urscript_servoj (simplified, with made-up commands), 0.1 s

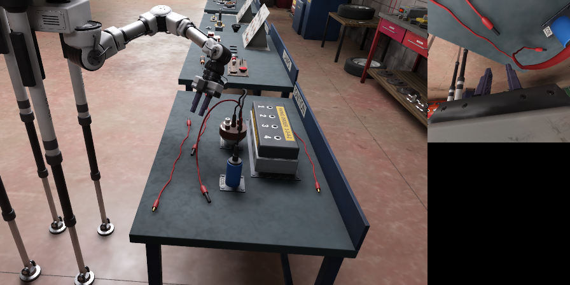R joints -53 105 98 105 -135 -74 -95, 663 -84 963, -32 -42 -85, 80 -60 0, 30. Torso joints 643. Base. Camera 732 -1163 1502, 0 85 -53, 100 4 6
servoj([-0.9271, 1.8388, 1.7042, 1.8313, -2.3643, -1.2924, -1.6510])
rq_move(185)
set_torso([0.643])
set_base([0.000, 0.000, 0.0000])

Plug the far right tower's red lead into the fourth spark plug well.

servoj([-0.9301, 1.8243, 1.7241, 1.8913, -2.3590, -1.1449, -1.8119])
